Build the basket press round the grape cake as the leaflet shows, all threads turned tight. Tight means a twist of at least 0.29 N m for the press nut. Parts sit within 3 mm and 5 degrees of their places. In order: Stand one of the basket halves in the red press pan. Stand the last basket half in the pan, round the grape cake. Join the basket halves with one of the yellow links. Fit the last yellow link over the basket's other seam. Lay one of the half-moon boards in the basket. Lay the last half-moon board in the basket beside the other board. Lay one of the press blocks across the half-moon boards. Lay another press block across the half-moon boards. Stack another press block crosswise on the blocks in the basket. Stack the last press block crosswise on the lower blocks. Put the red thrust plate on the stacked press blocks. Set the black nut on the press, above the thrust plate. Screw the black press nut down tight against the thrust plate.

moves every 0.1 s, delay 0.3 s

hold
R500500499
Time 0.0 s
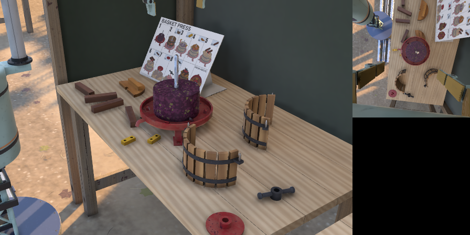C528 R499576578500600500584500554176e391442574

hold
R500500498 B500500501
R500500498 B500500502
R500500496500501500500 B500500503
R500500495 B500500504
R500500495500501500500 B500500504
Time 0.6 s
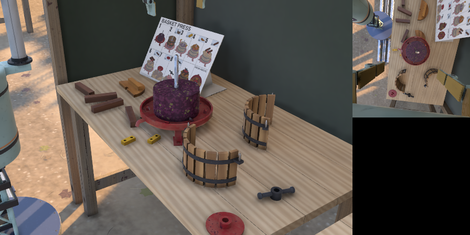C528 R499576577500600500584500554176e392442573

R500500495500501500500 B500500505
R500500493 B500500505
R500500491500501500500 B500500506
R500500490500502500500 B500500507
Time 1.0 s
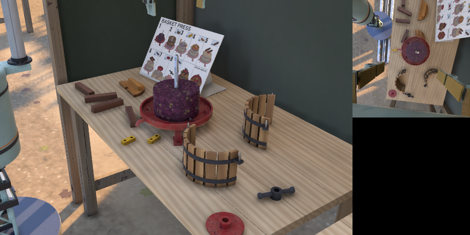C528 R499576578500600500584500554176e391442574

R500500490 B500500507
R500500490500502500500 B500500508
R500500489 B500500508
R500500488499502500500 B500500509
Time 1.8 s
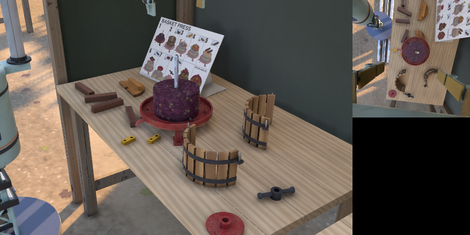C528 R499576577500600500584500554176e391442574

R500500484500503500500 B500500512
R501500483500503500500 B500500513
R501500482499503500500 B500500513
R500501481499503500500 B500500514
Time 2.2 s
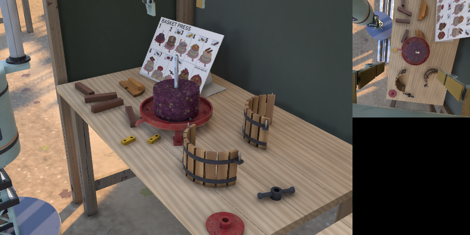C528 R499576577500600501584500554176e391442573

R499500480500503500500 B500500515
R500500480500503500500 B500500515
R500500479500503500500 B500500516
R500500478499503500500 B500500516
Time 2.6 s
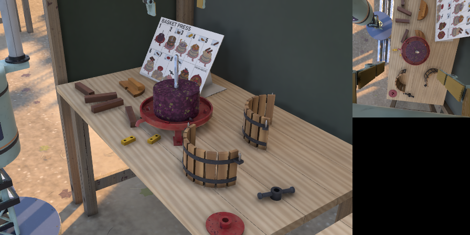C528 R499576577500600500584500554176e392442574

R500500478499503500500 B500500517
R500500478499503500500 B500500517
R500500476500504500500 B500500518
R500500475500504500500 B500500519
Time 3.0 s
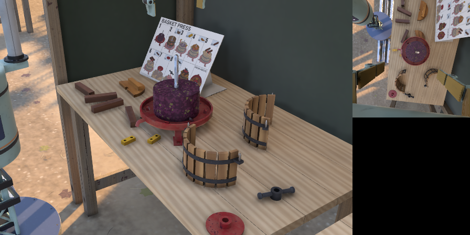C528 R499576577500600500584500554176e392442574

R500500475500504500500 B500500519
R500500476499504500500 B500500519
R500500474499504500500 B500500520
R500500473499504500500 B500500520
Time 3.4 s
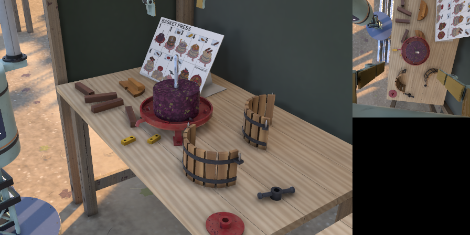C528 R499576577500600501584499554176e392442574

R500500472500504500500 B500500521
R500500472500504500500 B500500521
R500500471499504500500 B500500522
R500500471499504500500 B500500522
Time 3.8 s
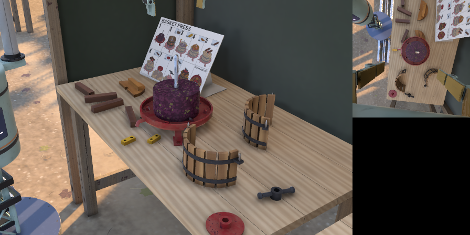C528 R499577577500600500584500554176e392442574

R499500470499505500500 B500500522
R499499470500505500500 B500500522
R500500470500505500500 B500500523
R500500469499504500500 B500500524
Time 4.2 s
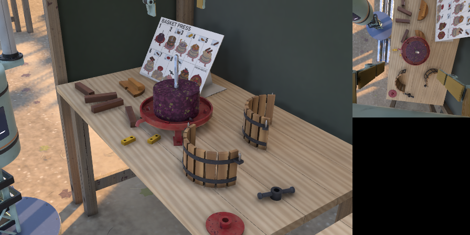C528 R499576577500600501584500554176e392442574

R500500468499504500500 B500500524
R500500469499505500500 B500500524
R500500468499505500500 B500500524
R500500468499505500500 B500500525
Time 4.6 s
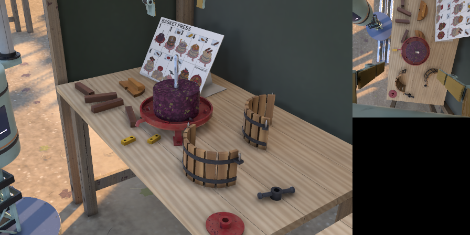C528 R499576577500600501584500554176e392441574

R500500467500505500500 B500500525
R499500466500505500500 B500500525
R499500466499505500500 B500500525
R499500466499505500500 B500500525
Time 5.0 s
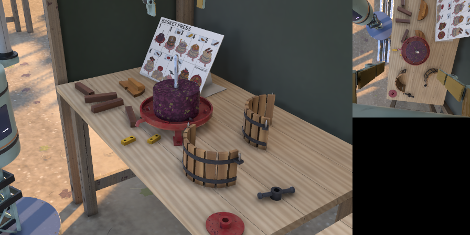C528 R499576577500600501584500554176e392441575

R500500466499505500500 B500500526
R500500466499505500500 B500500526
R500500466499505500500 B500500526
R499500465499505500500 B500500526
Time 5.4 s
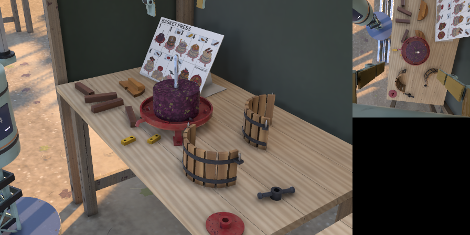C528 R499576577500600501584500554176e392441575

R499500465499506500500 B500500527
R499500465499506500500 B500500527
R500500465499505500500 B500500527
R500500464500505500500 B500500527
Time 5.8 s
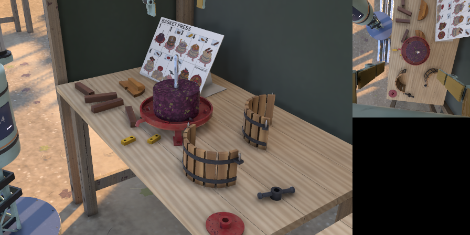C528 R499576576500600501584500554176e392441575

R500500465500505500500 B500500527
R499500464499506500500 B500500527
R499500464499506500500 B500500527
R499500464499505500500 B500500527
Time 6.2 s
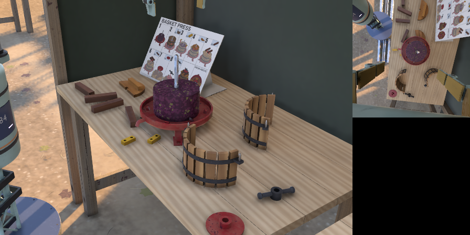C528 R499576577500600501584499554176e392441575

R500500465499505500500 B500500527
R500500465499505500500 B500500526
R500500464499506500500 B500500527
R499500464499506500500 B500500527
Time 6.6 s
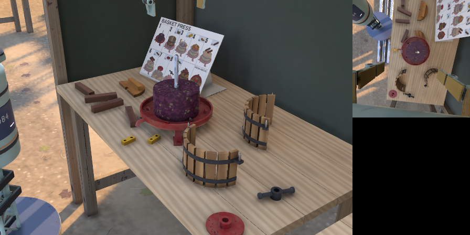C528 R499576577500600501584500554176e392441576

R499500465499505500500 B500500527
R499500465499505500500 B500500527
R500500464500505500500 B500500527
R500500465500506500500 B500500526
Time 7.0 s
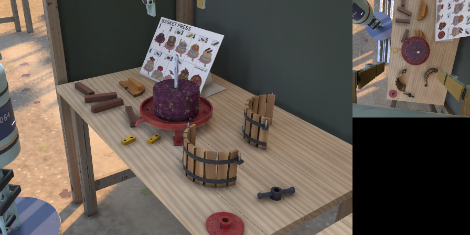C528 R499576577500600501585500553176e392441576

R500500465499505500500 B500500526
R499500466499505500500 B500500526
R499500466499505500500 B500500526
R499500466499505500500 B500500526
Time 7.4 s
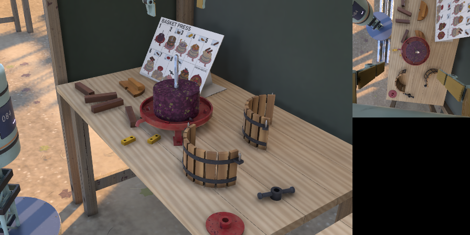C528 R499576576500600501585499553176e392441576

R500500466499505500500 B500500526
R500500466499505500500 B500500526
R500500466499505500500 B500500525
R500500466499505500500 B500500525
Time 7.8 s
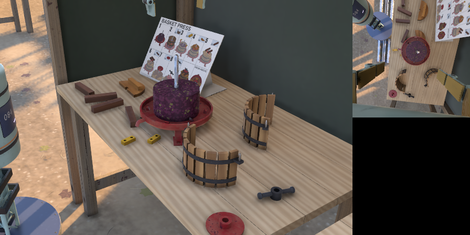C528 R499576577500600501584500554176e392441577

R499500467499505500500 B500500525
R499500468499505500500 B500500525
R499500469499505500500 B500500524
R500500469500505500500 B500500524
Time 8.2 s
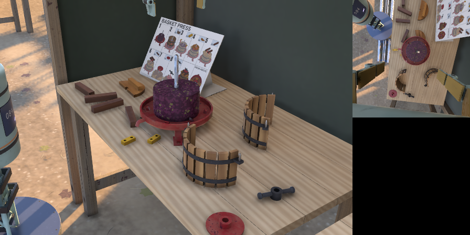C528 R499576576500600501584500554176e392441577

R500500469500505500500 B500500524
R500500469499505500500 B500500523
R500500470499505500500 B500500523
R500500470499504500500 B500500523
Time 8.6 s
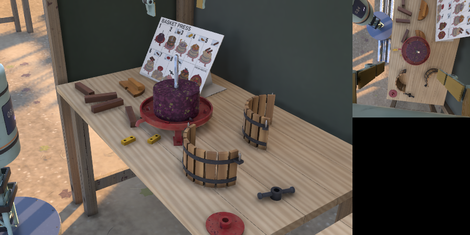C528 R499576577500600501584500554176e392441577

R500500470499504500500 B500500522
R499500471499504500500 B500500521
R499500472500505500500 B500500521
R500500472500504500500 B500500521
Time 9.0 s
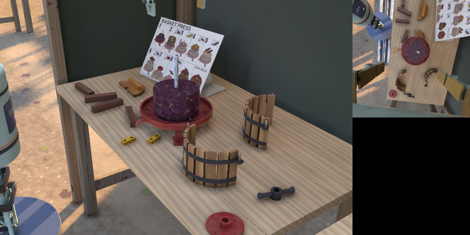C528 R499576577500600501584500554176e392441578

R500500473499504500500 B500500521
R500500473499504500500 B500500521
R500500475499504500500 B500500520
R500500474499504500500 B500500519
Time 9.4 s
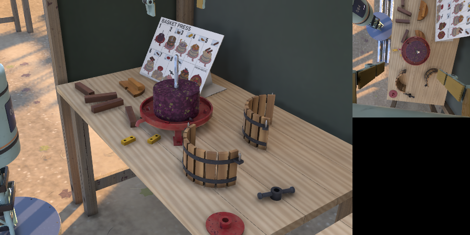C528 R499576576500600501584500554176e392441578

R500500475500504500500 B500500518
R499500476500504499500 B500500518
R500500477499503499500 B500500518
R500500478499503500500 B500500518
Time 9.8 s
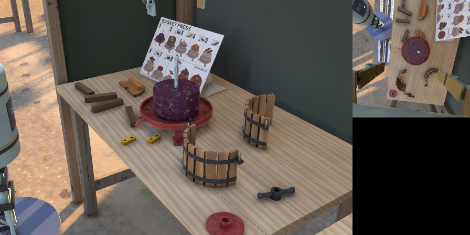C528 R499576576500600500584500554176e392441578

R500500477499503500500 B500500517
R500500478500503500500 B500500516
R499500480500503500500 B500500515
R500500481500503500500 B500500515
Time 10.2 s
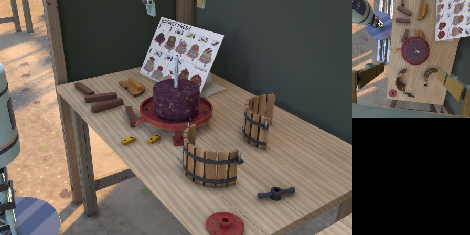C528 R499576576500600500584500554176e392441578

R500500481499503500500 B500500515
R500500481499503500500 B500500514
R500500483499503500500 B500500513
R500500483500503500500 B500500513
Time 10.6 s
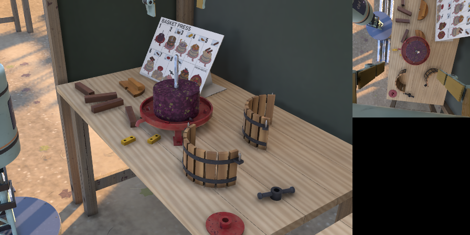C528 R499576576500600501584499554176e392441578

R500500483500503500500 B500500512
R500500484 B500500512
R500500486499502500500 B500500511
R500500487499502500500 B500500511
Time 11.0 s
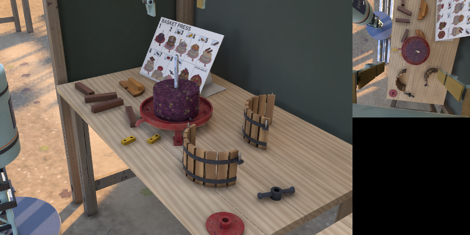C528 R499576576500600501585499553176e392441578

R500500487500502500500 B500500510
R500500488500502500500 B500500509
R500500489 B500500508
R500500491500501500500 B500500507
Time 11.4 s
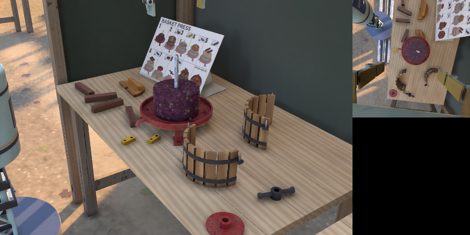C528 R499576576500600500584500554176e392441579

R500500491500502500500 B500500507
R500500491 B500500507
R500500492 B500500506
R500500493499501500500 B500500505
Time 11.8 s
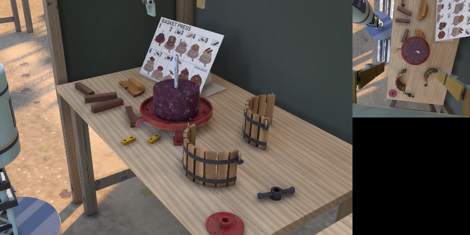C528 R499576576500600501584499554176e392441579

R500500494 B500500504
R500500495500501500500 B500500504
R500500496 B500500503
R500500497 B500500503
